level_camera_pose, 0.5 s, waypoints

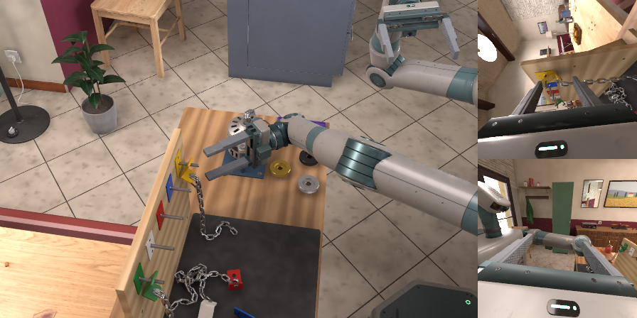R 408 664 938, -2 7 -100, -99 13 3, 128. L -74 947 866, -86 -1 -51, 0 100 -1, 78. Base. Camera 1203, 0 73 68, 100 0 0
R602666484498507400401513503128 L482737467414499449500600499078 B500500500

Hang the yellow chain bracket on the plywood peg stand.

R602666484497507400401513503128 L501735471414499449500600499128
